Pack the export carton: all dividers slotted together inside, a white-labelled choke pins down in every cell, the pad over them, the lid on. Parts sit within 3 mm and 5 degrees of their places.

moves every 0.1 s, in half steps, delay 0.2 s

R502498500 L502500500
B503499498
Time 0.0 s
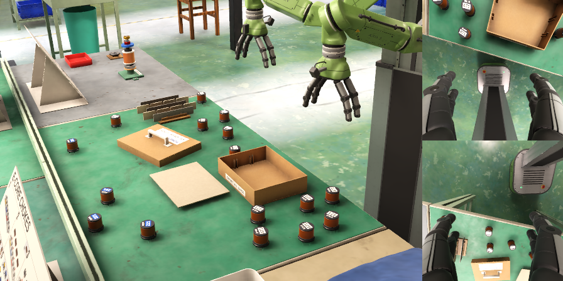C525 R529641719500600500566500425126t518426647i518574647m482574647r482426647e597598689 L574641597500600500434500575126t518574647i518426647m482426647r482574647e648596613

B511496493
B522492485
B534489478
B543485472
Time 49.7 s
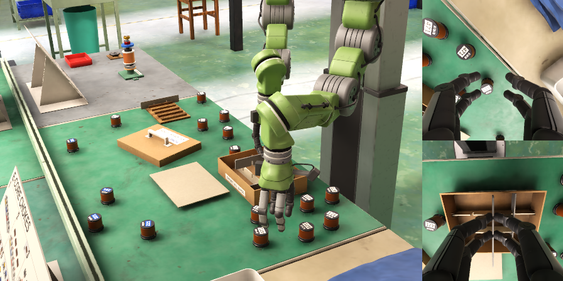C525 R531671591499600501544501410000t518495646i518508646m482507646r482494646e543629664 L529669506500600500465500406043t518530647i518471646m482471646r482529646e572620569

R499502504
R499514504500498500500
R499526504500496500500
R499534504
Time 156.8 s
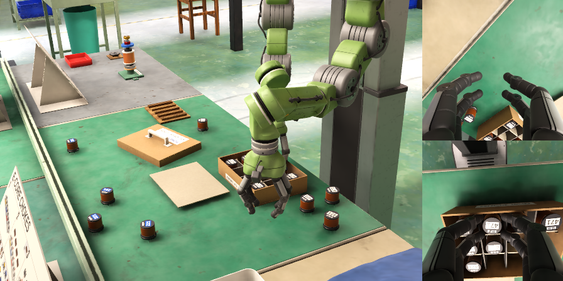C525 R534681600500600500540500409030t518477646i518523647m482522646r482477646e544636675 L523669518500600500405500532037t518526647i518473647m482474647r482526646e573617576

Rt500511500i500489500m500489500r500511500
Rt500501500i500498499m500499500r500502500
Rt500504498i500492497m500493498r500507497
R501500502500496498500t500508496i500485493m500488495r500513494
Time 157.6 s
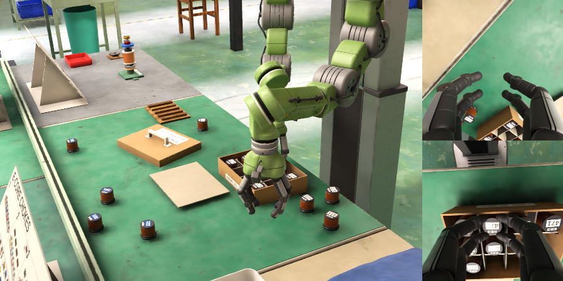C525 R534681601501600500543500410013t518485645i518514645m482513645r482486645e544636675 L523669518500600500405500532037t518526647i518473647m482474647r482526646e573617576

hold
hold
hold
R500498500
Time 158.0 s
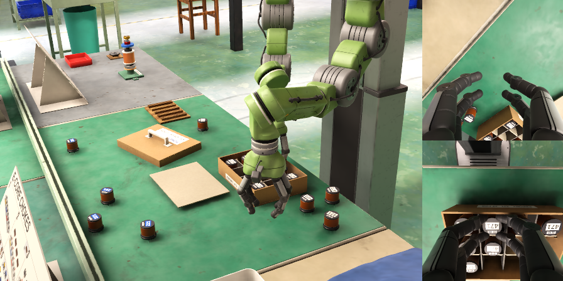C525 R534682601500600500547500412012t518485645i518514645m482513645r482486645e544636675 L523669518500600500405500532037t518526647i518473647m482474647r482526646e573617576

R502496500
R502496500
R502498500
hold
R502500500
R502502500
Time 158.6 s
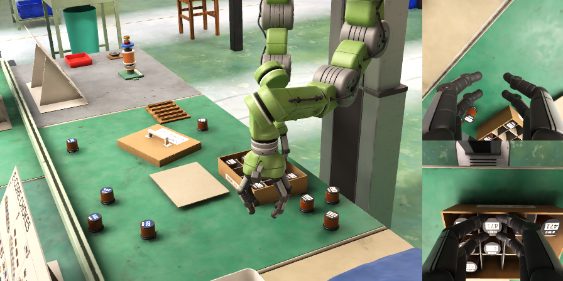C525 R534681600500600500547500412012t518485645i518514645m482513645r482486645e544636675 L523669518500600500405500532037t518526647i518473647m482474647r482526646e573617576

R501502502500502500500
hold
hold
hold
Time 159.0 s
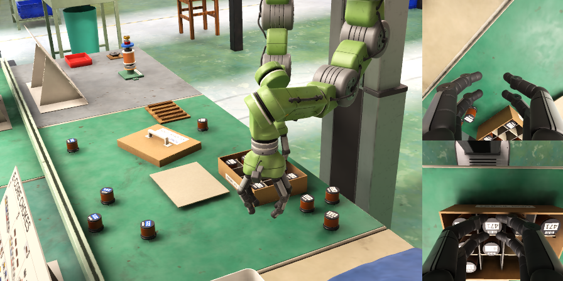C525 R534682600500600500547500412012t518485645i518514645m482513645r482486645e544636675 L523669518500600500405500532037t518526647i518473647m482474647r482526646e573617576

hold
Rt500507497i500488495m500490496r500512495
Rt500502499i500496499m500496499r500504499
Rt500499500i500501500m500501500r500499500
Rt500499500i500501500m500501500r500499500
Rt500498500i500502500m500502500r500498500
hold
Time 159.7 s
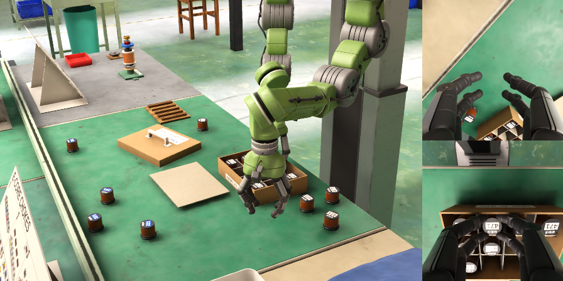C525 R534682600500600500547500412015t519484645i518515646m482514645r482485645e544636675 L523669518500600500405500532037t518526647i518473647m482474647r482526646e573617576

R500496502 L501492502
R500482502 L501460502
R501464502 L501424502
R502446500 L500408502
R502442500t500499500i500503500m500503500r500498500 L499416504
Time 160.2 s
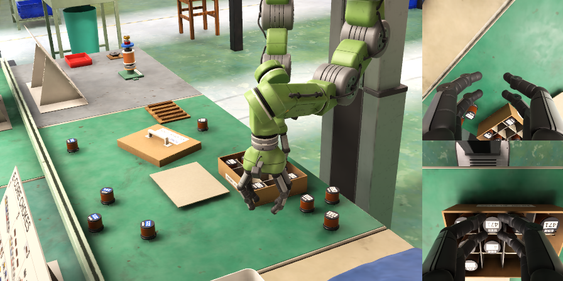C525 R534680600500600500547500411019t519482645i518517646m482516645r482483645e544636675 L523664518500600500405500532037t518526647i518473647m482474647r482526646e572616576

R502460500t500498501m500504501r500497501 L501448502
Ri500503501m500504501r500497501 L501480502
Rt500498501i500502501m500503501
Rm500502501
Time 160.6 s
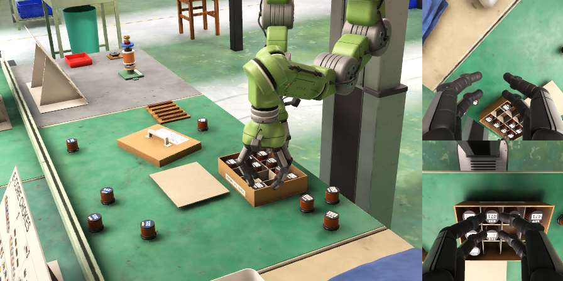C525 R534670600500600500546500411022t519481645i518519646m482518645r482481646e544634672 L523651518500600500405500532037t518526647i518473647m482474647r482526646e571608575

Ri500501500r500499500
hold
R501500504
R500500506 L503496505
hold
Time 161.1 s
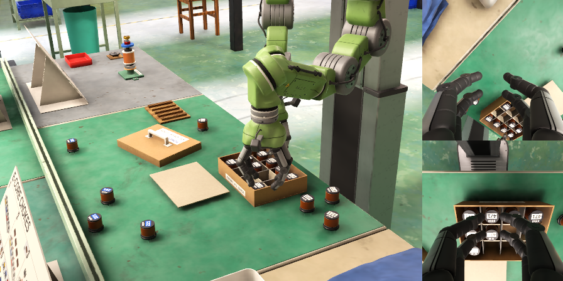C525 R534671600500600500547500411025t519480646i518521646m482521647r482480646e544633672 L523651518500600500405500532037t518526647i518473647m482474647r482526646e571608575

hold
hold
B497502502
R501498502 B487507509
B473515518
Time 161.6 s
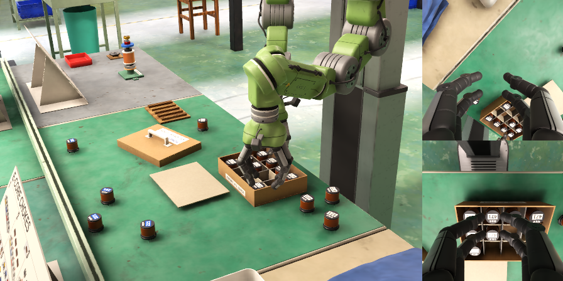C525 R534671600501600500547500411025t519480646i518521646m482521647r482479646e544634672 L523650518500600500405500532037t518526647i518473647m482474647r482526646e571608575

B460522527
B451527533
B448528535
B451527533
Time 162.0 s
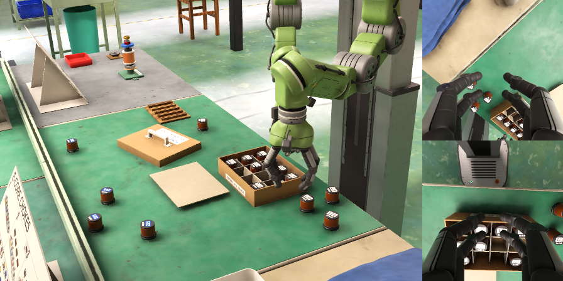C525 R550671598501600500552499414025t519480646i518521646m482521647r482479646e554634670 L543650515501600500404501527037t518526647i518473647m482474647r482526646e586608574

B458522528
B470516520
B485508510
hold
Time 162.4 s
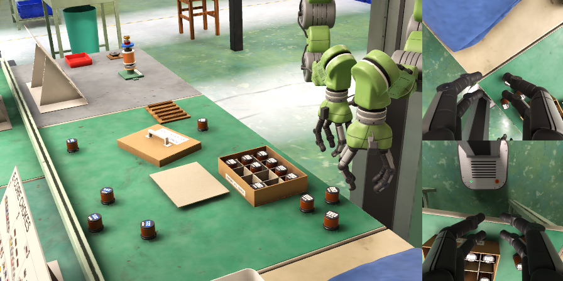C525 R579670594500600500559501419025t519480646i518521646m482521647r482479646e575634667 L581650511499600501402499518037t518526647i518473647m482474647r482526646e616608574

hold
hold
hold
hold
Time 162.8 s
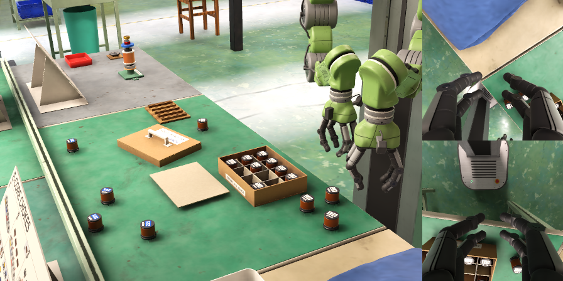C525 R580671594501600500560500420025t519480646i518521646m482521647r482479646e579634666 L582650511500600500401500517037t518526647i518473647m482474647r482526646e621608574

hold
L503498503
hold
hold
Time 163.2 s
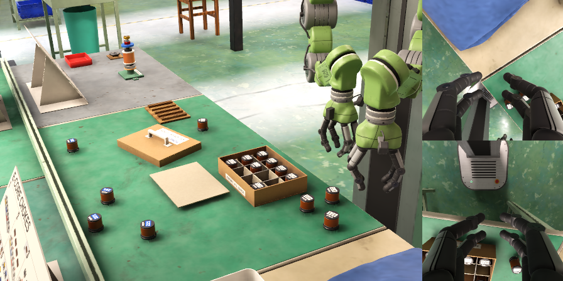C525 R581670594500600500560500420025t519480646i518521646m482521647r482479646e579634666 L583650510500600500401500517037t518526647i518473647m482474647r482526646e621608574

hold
R476500525500504500500t500495500i500504500m500504500r500495500 L482510527500490500500t500499500i500501500
R450498550500506500500i500505500m500505500 L464524554500480500500
R424498574500510500500i500504500m500504500 L447536577500466500500
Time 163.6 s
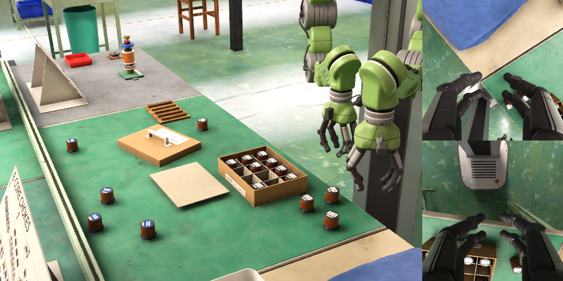C525 R580671594501600500560500420025t519480646i518521646m482521647r482479646e579634666 L582651511500600500401500516037t518526647i518473647m482474647r482526646e621608574

R411498584499512502500 L436540588500456500500
R405500589499516502500 L432544592500450500500
R404500587499518502500 L432546591500448500500
R404500587502518501500 L433546589499450502500
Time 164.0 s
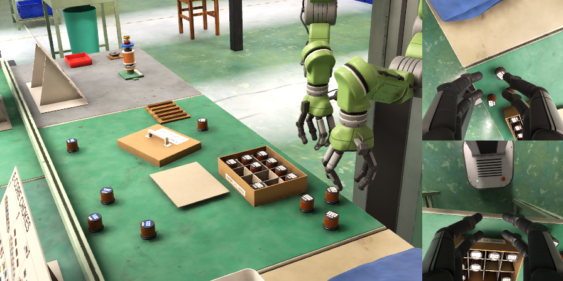C525 R564670608501600500553499415034t519475646i518525646m482525647r482475646e578634678 L570658526500600500400500491035t518525647i518474647m482474647r482526646e621614580

R406500586502518501500 L435542585499454502500
R406500586501520503500 L446534575502464501500
R405500588503520503500 L460526557502474501500
R405500588503520503500 L478514532
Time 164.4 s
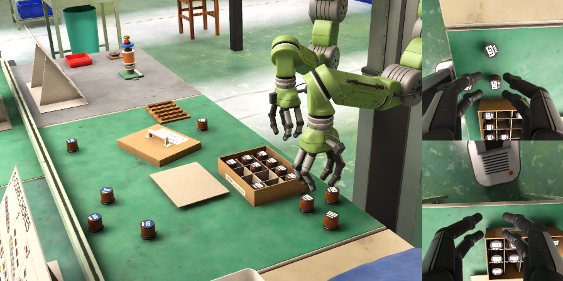C525 R544670626502600499542498409034t519475646i518525646m482525647r482475646e583633687 L556668544501600499409500458035t518525647i518474647m482474647r482526646e619622586

R405500588501520503500
R403500587501520503500
R403500587503520503500
R404498587503520503500
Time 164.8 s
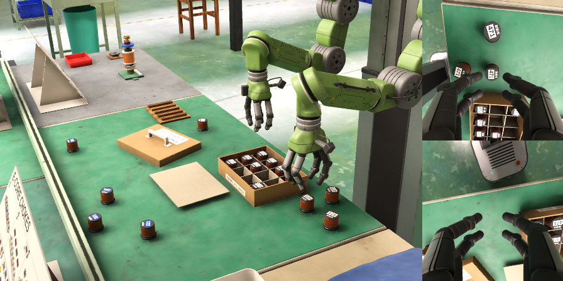C525 R525671644501600499529498404034t519475646i518525646m482525647r482475646e586632684 L552670549500600500413500451035t518525647i518474647m482474647r482526646e617624587

R404498587502520501500
R403498587502518501500
R403498587501518503500
R403498587503516503500
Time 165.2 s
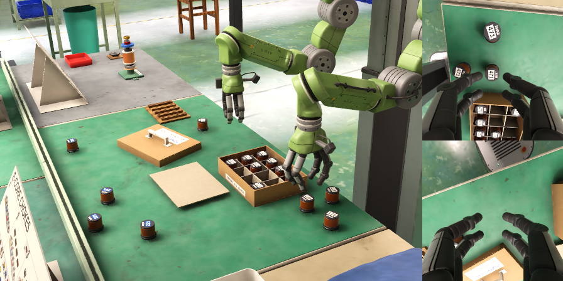C525 R505671661501600499515499401034t519475646i518525646m482525647r482475646e578632678 L552670549500600500413500451035t518525647i518474647m482474647r482526646e617624587

R407498584503514503500
R423496571502510501500
R442496553502508501500
R468496530
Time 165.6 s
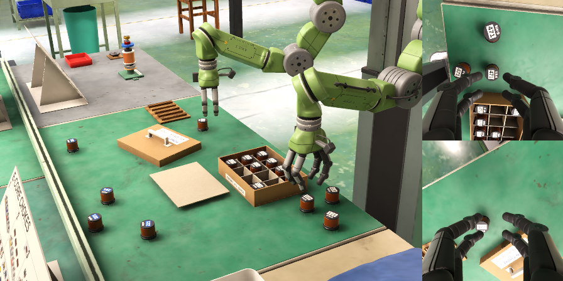C525 R486671678500600499504499400034t519475646i518525646m482525647r482475646e561631678 L552670549500600500413500451035t518525647i518474647m482474647r482526646e617624587

hold
hold
hold
Re507486499
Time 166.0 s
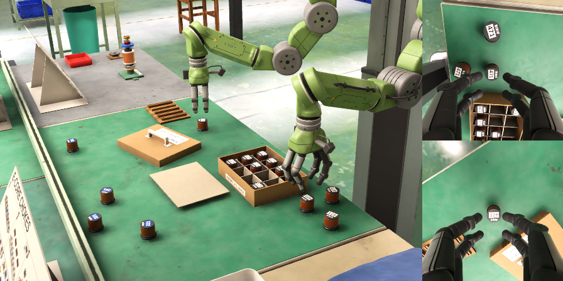C525 R480671684501600500502500400034t519475646i518525646m482525647r482475646e554629680 L552670550500600500413500451035t518525647i518474647m482474647r482526646e617624587

Re507484499
L503500497
hold
hold
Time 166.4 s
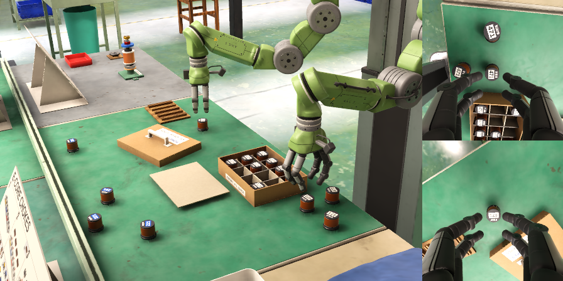C525 R480671684500600500502500400034t519475646i518525646m482525647r482475646e554628680 L552670549500600500413500451035t518525647i518474647m482474647r482526646e617624587

hold
L502520501500498500500
L502542501500496500500
L503550499
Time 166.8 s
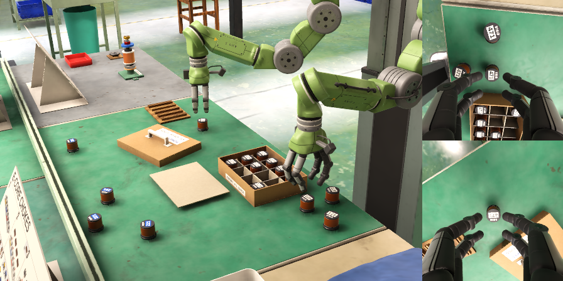C525 R480671684500600500502500400034t519475646i518525646m482525647r482475646e554627680 L552671549500600500413500451035t518525647i518474647m482474647r482526646e617624587

L503546499
L503536499499500502500
L502524501
L502510501
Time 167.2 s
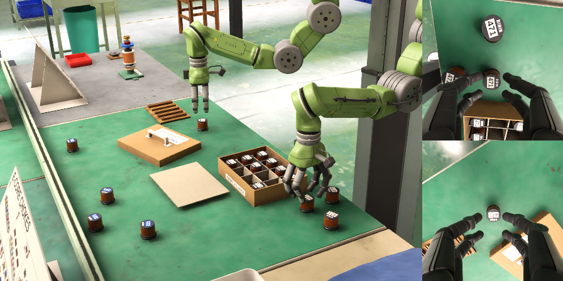C525 R480671684500600500502500400034t519475646i518525646m482525647r482475646e554627680 L552681549501600500414501450035t518525647i518474647m482474647r482526646e618627588

hold
hold
hold
L503498499t500493500i500506500m500505500r500495500
L503496499t500488500i500512500m500511500r500489500
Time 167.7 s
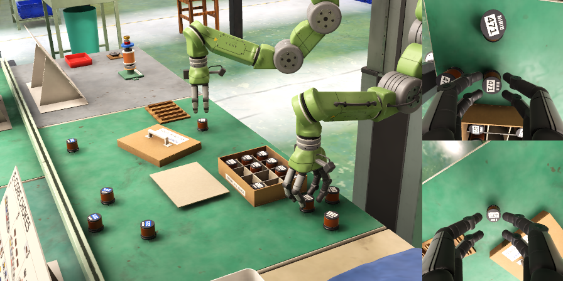C525 R480671684500600500502500400034t519475646i518525646m482525647r482475646e554627680 L552683549500600500414500450035t518525647i518474647m482474647r482526646e619628588

Lt500487500i500513500m500512500r500489500
L502496501t500494500i500506500m500511500r500489500
L502486501t500500499i500500499m500505500r500495500
L503468499t500496498i500504498m500502499r500499499
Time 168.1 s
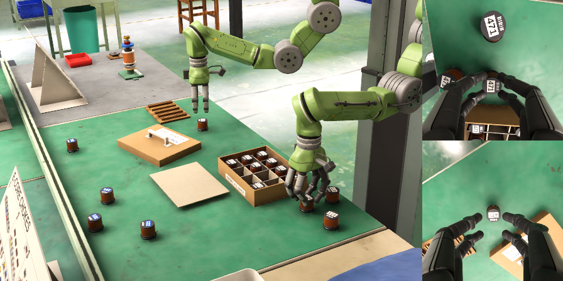C525 R480671684500600500502500400034t519475646i518525646m482525647r482475646e554627680 L552683549500600500414500450015t518515648i518483647m482483647r482517646e619627588

L503444499t500490497i500512496m500509496r500493497
L498428506t500486495i500518494m500515493r500487494
L477432529500504500500t500487495i500518493m500517493r500484494
L454450556500506500500t500486494i500519492m500518492r500483493
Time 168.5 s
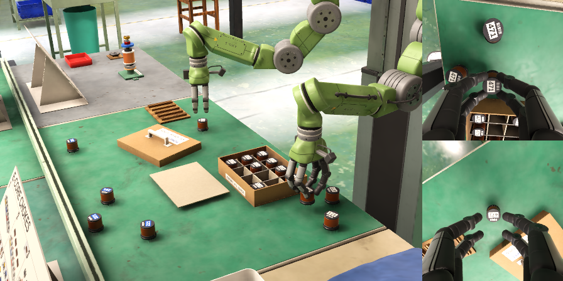C525 R480671684500600500502500400034t519475646i518525646m482525647r482475646e554627680 L553675549500600500414500450013t518513647i518485647m482485647r482515646e619626588

L436474577500508500500t500485493i500521491m500520491r500482492
L430492585501508498500
L440506574500506500500
L457512553502504501500
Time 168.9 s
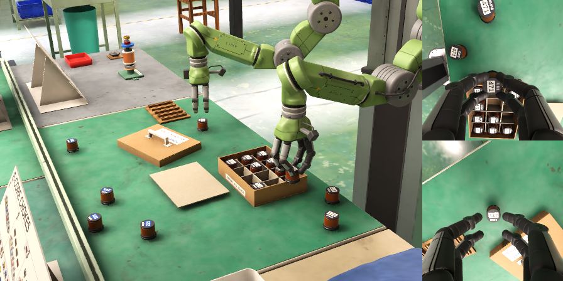C525 R480671684500600500502500400034t519475646i518525646m482525647r482475646e554627680 L542666561500600499411500454010t519512647i518486647m482486646r482513646e613622588

L479510528
L495502511
hold
hold
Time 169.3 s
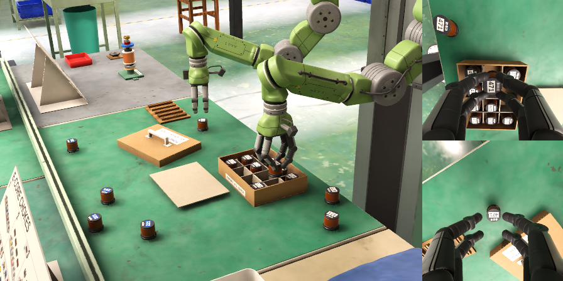C525 R479671684500600500502500400034t519475646i518525646m482525647r482475646e554627680 L534669571501600500410501456010t519512646i518486647m482486646r482513646e607622590

hold
hold
R503520497 L501524498499504502500
R504540495499500502500 L501548498499506502500
R504548495 L503558499
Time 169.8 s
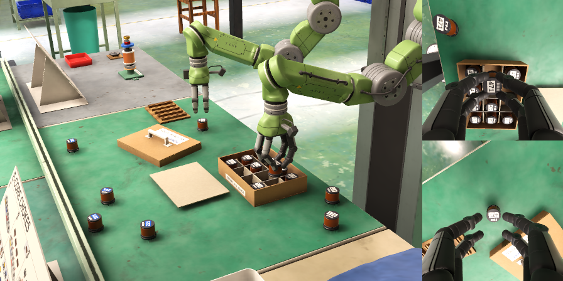C525 R480671684500600500502500400034t519475646i518525646m482525647r482475646e554627680 L534668571500600500410500456010t519512646i518486647m482486646r482513646e607622590

R503544499 L503548499
R502534501 L504536500
R502522501 L504522502
R504508500 L504510502
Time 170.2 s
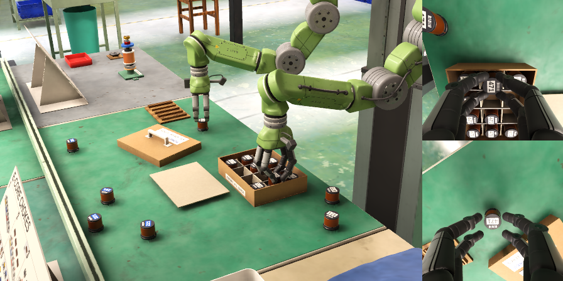C525 R480680683500600500502500400034t519475646i518525646m482525647r482475646e556630680 L534679570500600500409500458010t519512646i518486647m482486646r482513646e608625590

R504502500
hold
hold
R503498499
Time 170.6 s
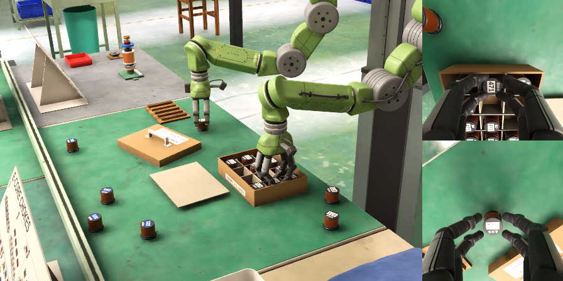C525 R480683683500600500502500400034t519475646i518525646m482525647r482475646e557631680 L534682571499600500409499458010t519512646i518486647m482486646r482513646e609626591

hold
R503498497
R506496496 Lt499486494i501520491m501519492r501482492
Li501520491m501519492r501482492
Li501520491m501519492r501482492
Li501520491m501519492r501482492
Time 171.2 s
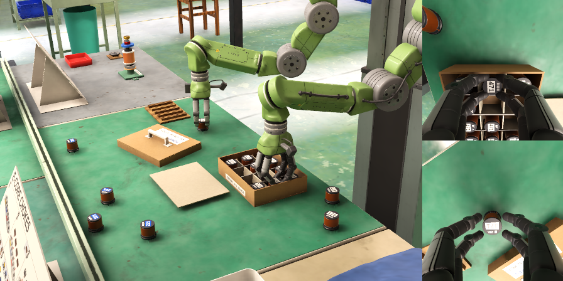C525 R480683683500600500502500400034t519475646i518525646m482525647r482475646e557631679 L534682571499600500409499458010t519512646i518486647m482486646r482513646e609626591

Li501520491m501519492r501482492
Rt500502500i500497500m500496500r500503500 L503500499t499490496i501515494m501514494r501487494
R502500501t500508500i500491500m500491500r500508500 Lt500497499i500504499m500504499r500496499
Rt500511500i500488500m500488500r500511500 Lt500501500i500499500m500499500r500501500
Rt500511500i500489500m500489500r500511500 Lt500501500i500499500m500499500r500501500
